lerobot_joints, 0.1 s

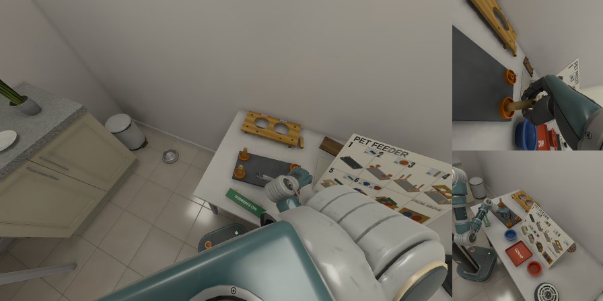R joints -39 11 8 130 -41 -85 53, 199 -391 84, -26 -40 -88, 54 -82 21, 12, tips 11 32 123, 24 57 125, 6 61 125, -10 43 56, -22 42 51. Torso joints 840. Base. Camera 110 -24 726, 48 -18 -86, -35 -94 0
{"j1.pos": -39.5, "j2.pos": 11.2, "j3.pos": 8.4, "j4.pos": 130.1, "j5.pos": -40.8, "j6.pos": -85.0, "j7.pos": 53.0, "grip.pos": 12, "thumb_x.pos": 10.8, "thumb_y.pos": 32.5, "thumb_z.pos": 122.9, "index_x.pos": 24.4, "index_y.pos": 57.4, "index_z.pos": 125.0, "middle_x.pos": 5.9, "middle_y.pos": 60.8, "middle_z.pos": 125.5, "ring_x.pos": -10.2, "ring_y.pos": 43.0, "ring_z.pos": 55.9, "little_x.pos": -21.8, "little_y.pos": 41.7, "little_z.pos": 51.1, "t1.pos": 840.4, "forward.pos": 0.0, "left.pos": 0.0, "turn_left.pos": 0.0}

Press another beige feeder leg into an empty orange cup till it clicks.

{"j1.pos": -40.0, "j2.pos": 11.9, "j3.pos": 8.4, "j4.pos": 131.0, "j5.pos": -40.1, "j6.pos": -85.7, "j7.pos": 53.0, "grip.pos": 0, "thumb_x.pos": 16.8, "thumb_y.pos": 51.9, "thumb_z.pos": 116.9, "index_x.pos": 21.9, "index_y.pos": 47.2, "index_z.pos": 120.9, "middle_x.pos": 5.3, "middle_y.pos": 48.3, "middle_z.pos": 120.3, "ring_x.pos": -10.3, "ring_y.pos": 43.1, "ring_z.pos": 55.4, "little_x.pos": -21.3, "little_y.pos": 40.9, "little_z.pos": 51.0, "t1.pos": 839.9, "forward.pos": 0.0, "left.pos": -0.1, "turn_left.pos": 0.0}
